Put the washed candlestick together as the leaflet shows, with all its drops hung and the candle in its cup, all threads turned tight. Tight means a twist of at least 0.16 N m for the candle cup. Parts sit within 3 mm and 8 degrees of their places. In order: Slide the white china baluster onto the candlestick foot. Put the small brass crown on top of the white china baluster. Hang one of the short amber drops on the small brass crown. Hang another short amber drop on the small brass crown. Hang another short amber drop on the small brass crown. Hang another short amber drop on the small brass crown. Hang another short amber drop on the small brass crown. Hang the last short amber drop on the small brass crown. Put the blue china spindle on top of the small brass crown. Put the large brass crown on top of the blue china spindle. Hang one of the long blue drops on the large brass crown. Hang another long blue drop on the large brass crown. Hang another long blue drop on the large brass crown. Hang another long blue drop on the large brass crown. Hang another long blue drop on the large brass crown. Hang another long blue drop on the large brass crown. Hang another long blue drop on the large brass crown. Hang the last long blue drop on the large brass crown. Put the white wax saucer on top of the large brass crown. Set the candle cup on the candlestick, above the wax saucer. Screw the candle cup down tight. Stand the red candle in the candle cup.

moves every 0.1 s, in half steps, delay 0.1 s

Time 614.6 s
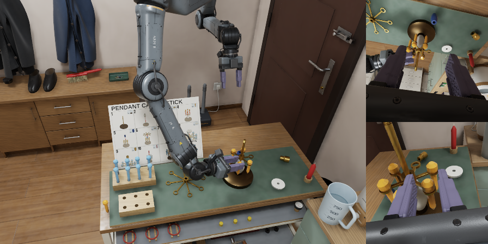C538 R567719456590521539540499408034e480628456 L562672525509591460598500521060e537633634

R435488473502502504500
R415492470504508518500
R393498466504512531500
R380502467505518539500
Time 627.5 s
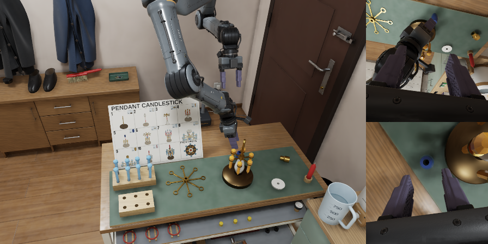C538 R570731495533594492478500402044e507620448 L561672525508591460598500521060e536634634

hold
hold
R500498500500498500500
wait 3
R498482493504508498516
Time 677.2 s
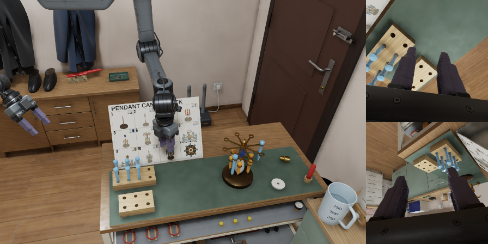C538 R371685465558579481531500595060e276605525 L489704459504600499572497431034e469639547

L381516488496498505500
L400512490
L429508491499500502500
L460506497e490500500
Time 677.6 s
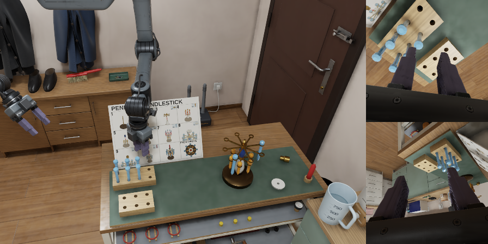C538 R370685465558579480532500595060e276605525 L465707457502600497573497432034e467639548

L483502500
L494500501
hold
hold
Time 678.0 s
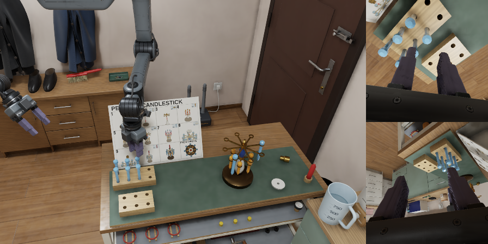C538 R371685465558579480531500595060e276605525 L462708457501600497573497432034e466639548

hold
L500518500500506500500
L500540497498514499500
L500556497500526497500
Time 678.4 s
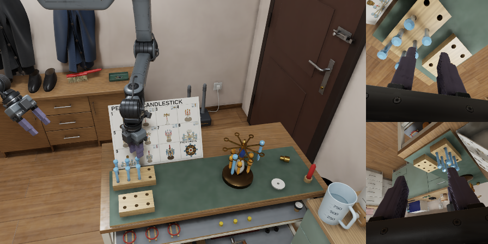C538 R371685465558579480531500595060e276605525 L462711457501600497571497430034e466639548

L500566497500532497500
L500562497498520499500
L501552498
L501538498
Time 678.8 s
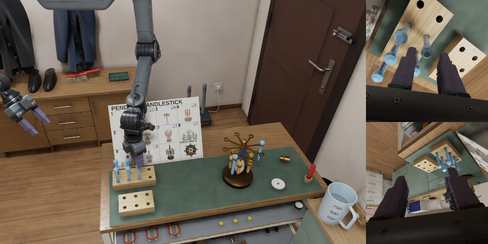C538 R371685465558579480532500595060e276605525 L461724456502600496558495419034e468639544

L501526498
L500514500
hold
hold
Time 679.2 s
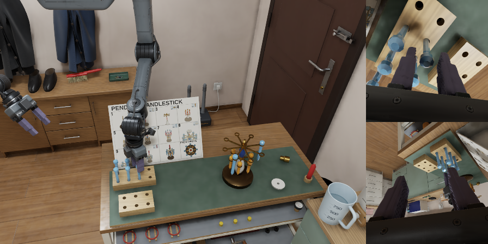C538 R371685465558579480531500595060e276605525 L462729456502600496558495419034e468639542

L500500500500500500476
hold
hold
hold
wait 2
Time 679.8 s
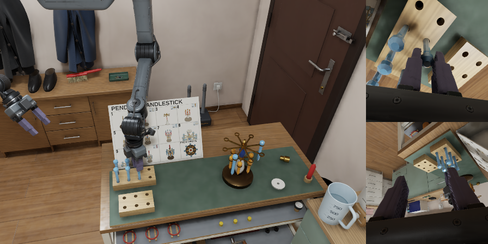C538 R371685465558579481531500595060e276605525 L462729456502600496558495419019e468639542

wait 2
L500482500
L499462502
L500450503
L505444504
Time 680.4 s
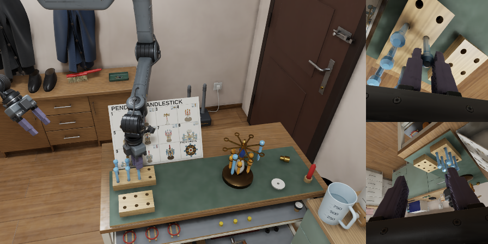C538 R371685465558579481531500595060e276605525 L461724456502600495558495419019e468639545

L527440508500492500500
L554436515500482500500
L580438520502474501500
L596440522502468501500
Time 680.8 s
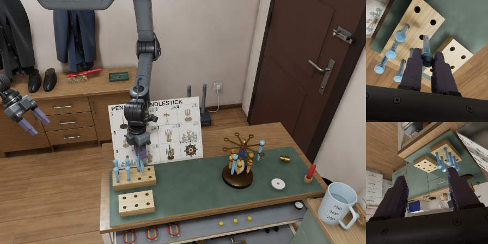C538 R371685465558579481531500595060e276605525 L468711458502600495564495423019e468639550

L605444524500464503500
L611448526502464501500
L612452525502464501500
L612454525502464501500
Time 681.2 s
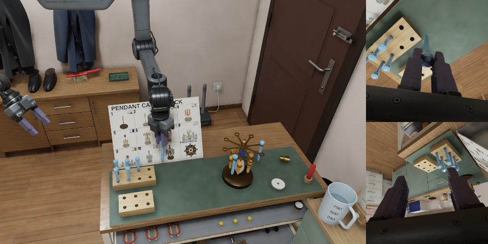C538 R371685465558579481531500595060e276605525 L490699463501600496581497442019e463639552

L612456527502464501500
L615458524500462500500
L616460523501462498500
L616462525503462500500
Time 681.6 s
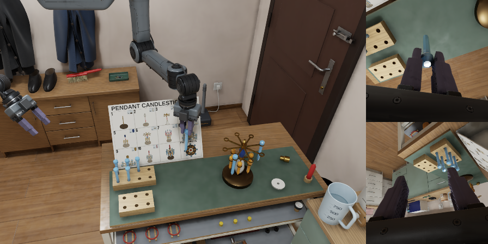C538 R371685465558579480532500595060e276605525 L515689469501600497594498467019e463639545

L616462525502462501500
L616464525502464501500
L618468527502462501500
L618470527500462500500
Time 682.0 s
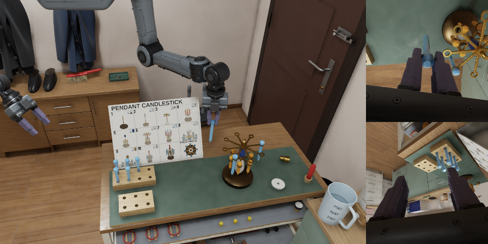C538 R371685465558579480532500595060e276605525 L541681474501600498600499495019e474638536

L618474527501462498500
L616478525503462500500
L611488526502464501500
L597500521500468500500
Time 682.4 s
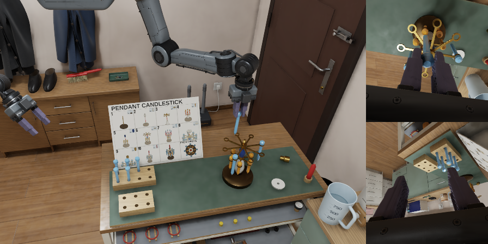C538 R371685465558579480532500595060e276605525 L567675480500600500597500524019e491633529

L562516514501480498500
L530524507500492497500
L509520502500496497500
hold
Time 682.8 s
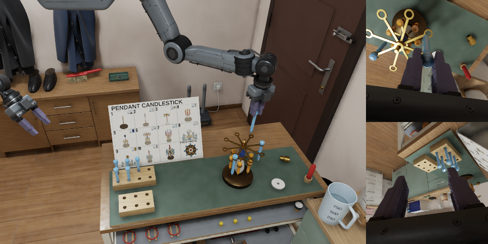C538 R371685465558579480532500595060e276605525 L582678483500600500592500540019e502628526

L500500500
hold
L497502500
L500510500503502500500
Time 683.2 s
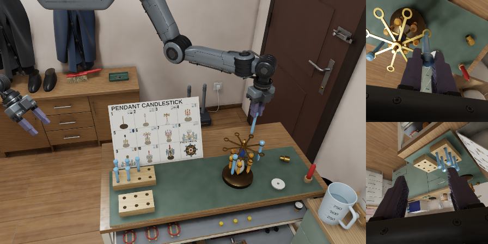C538 R371685465558579481531500595060e276605525 L582678484501600500591499541019e502628526

L502520501
L502524501501500498500
L499528502
L497540500
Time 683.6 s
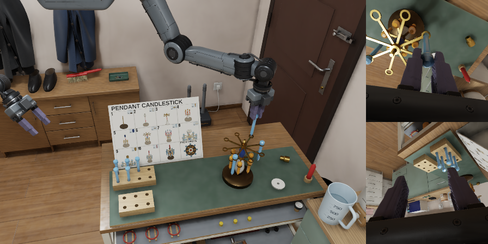C538 R371685465558579481531500595060e276605525 L582683484501600501592498540019e502628527

L500552500
L500562500
L501564498
L500562500
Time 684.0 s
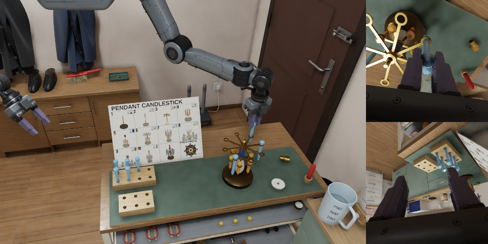C538 R371685465558579480532500595060e276605525 L582693484501600501592498540019e502628526

L500554500
L500540500
L500524500
L500510500
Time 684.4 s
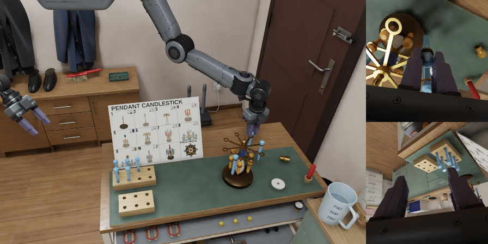C538 R371685465558579480532500595060e276605525 L582705484501600501592498540019e504626524

hold
L500500500
hold
L500500500500500500514
L500500500
hold
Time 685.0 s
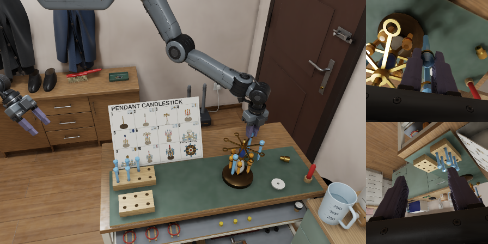C538 R371685465558579481531500595060e276605525 L582707484502600501592498540019e504626524

hold
hold
hold
L500496500
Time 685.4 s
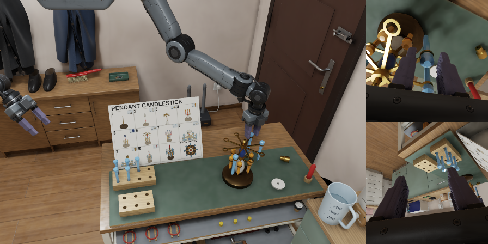C538 R371685465558579481531500595060e276605525 L582707484502600501592498540033e504626524

L500480500
L500460500500500500508
L497446500500502500500
L487442498501508498500
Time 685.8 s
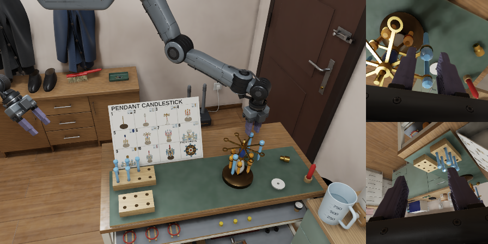C538 R371685465558579481531500595060e276605525 L582700484502600501592498540033e503627525

L452456494502526497500
L418474488504546495500
L390492487506560492500
L379504484507568490500
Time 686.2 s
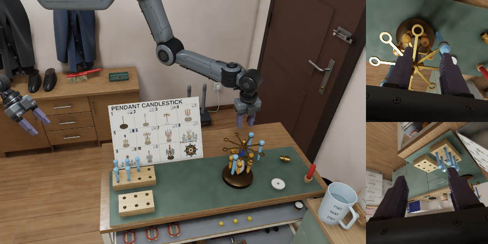C538 R371685465558579481531500595060e276605525 L569692482506600502599494516041e494632531

L372514483507568490500
L373518482509566492500
L373520482510564493500
L374520480510562493500
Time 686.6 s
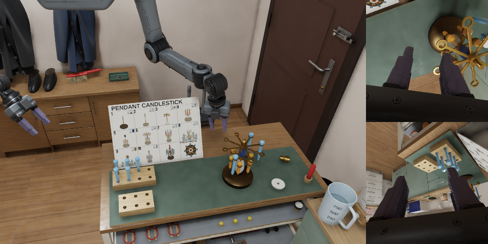C538 R371685465558579481531500595060e276605525 L542694479515599503593487466041e479638546

L373522482510560493500
L373524482512556494500
L373524482511554496500
L373524482512552497500
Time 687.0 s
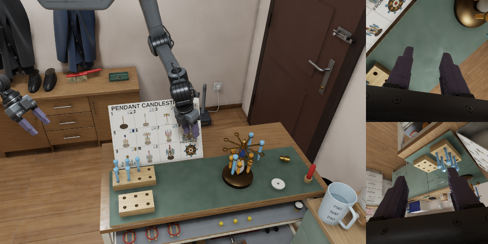C538 R371685465558579481531500595060e276605525 L514699475523597504568487428041e481636560

L372524483514548495500
L373524482512544494500
L373524482511538496500
L372522483511534498500
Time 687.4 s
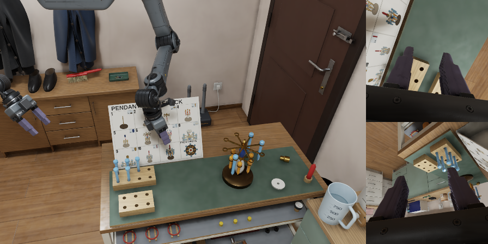C538 R371685465558579480532500595060e276605525 L483704471529596504536493407041e490635554

L376520484508528499500
L385518483507520498500
L411512488506512499500
L439506491
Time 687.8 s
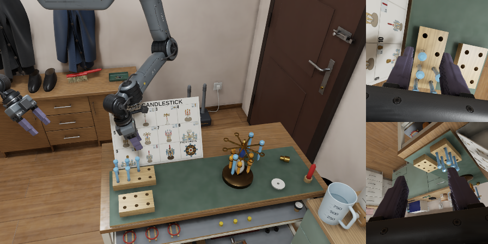C538 R371685465558579480532500595060e276605525 L460708468532595504521497402041e487636544

L471504498
hold
hold
hold
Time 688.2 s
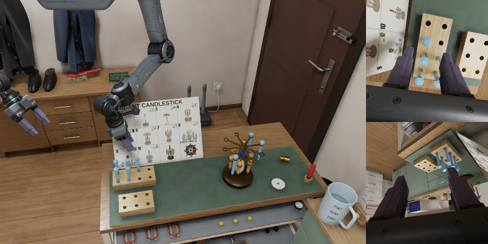C538 R371685465558579480531500595060e276605525 L455708467531595504520498402041e484637540

L504518501
L512536501
L519554502499500502500
L523564503
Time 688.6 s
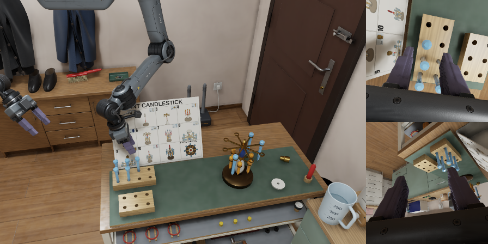C538 R371685465558579480532500595060e276605525 L456714467531595504520498402041e484636539

L520560503e499500494
L514548501
L509536502
L509524502
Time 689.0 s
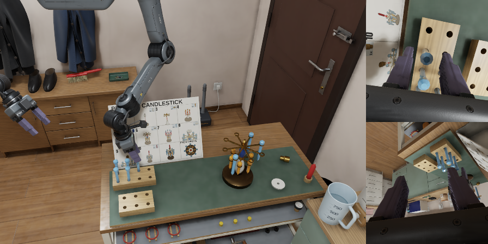C538 R370685465558579481532500595060e276605525 L460726468530595504520498402041e484636538

L504512501
hold
hold
L499500502500500500469
hold
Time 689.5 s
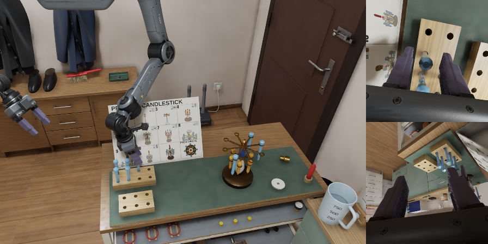C538 R371685465558579480531500595060e276605525 L461728468530595504520498402041e484636537

hold
hold
hold
hold
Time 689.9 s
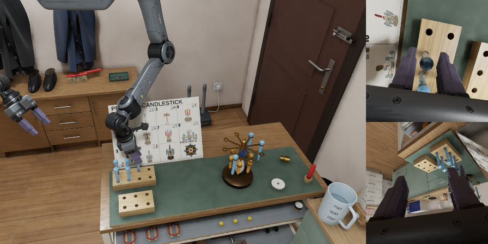C538 R371685465558579481531500595060e276605525 L461728468530595504520498402020e484636537

hold
hold
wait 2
L500482500
L500462500
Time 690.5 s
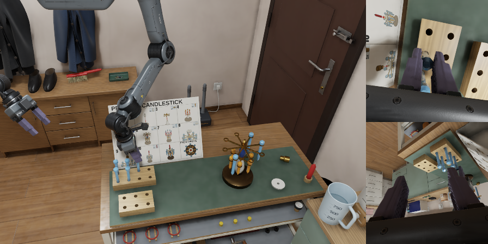C538 R371685465558579480531500595060e276605525 L461728468530595504520498402019e484636537

L502450501
L503440500
L514424498
L529410495
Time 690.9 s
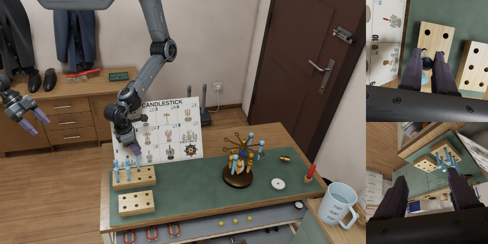C538 R370685465558579481531500595060e276605525 L462713468530595504520497402019e487636543

L553408493
L574412488
L592420484
L602430482500498500500
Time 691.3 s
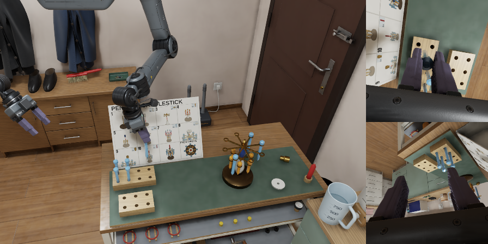C538 R371685465558579481531500595060e276605525 L474695466530595504520497402019e488636548

L607440481501496498500
L610448481501496498500
L616454480500494500500
L616458480500494500500
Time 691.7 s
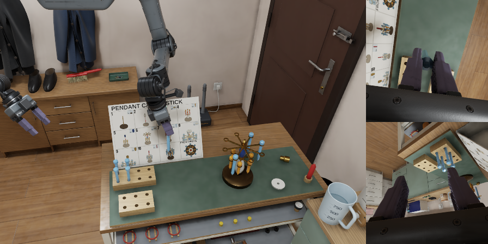C538 R371685465558579480531500595060e276605525 L498683462529595505523498403019e486636549

L616464480501494498500
L618468479501492498500
L620474481501492498500
L621476479501492498500
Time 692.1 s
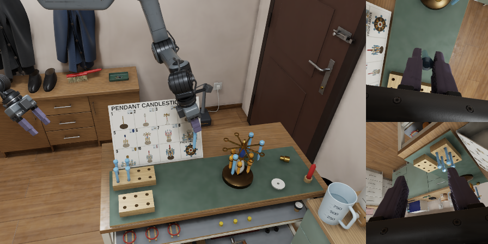C538 R371685465558579480532500595060e276605525 L524675457529595507528499404019e487636541

L621480479501492498500
L621486479500492500500
L621492479500492500500
L621498479500492497500
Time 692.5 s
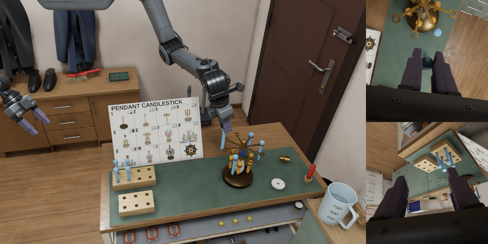C538 R371685465558579480532500595060e276605525 L551672453528596510534500406019e496631529

L616508480500492497500
L602518482501492498500
L567526488
L534530495498498499500
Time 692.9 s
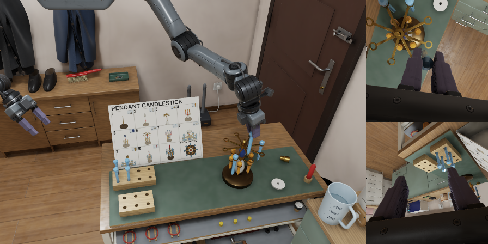C538 R371685465558579480532500595060e276605525 L574674448528595513540501408019e510621518

L510524500
hold
hold
hold
L500512500
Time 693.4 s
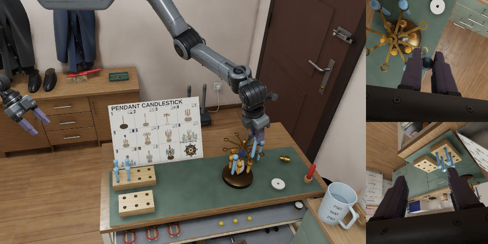C538 R371685465558579480531500595060e276605525 L577677448528595512540500408019e512618516

L500522500502500501500
L500524500
L501526498
L500538500
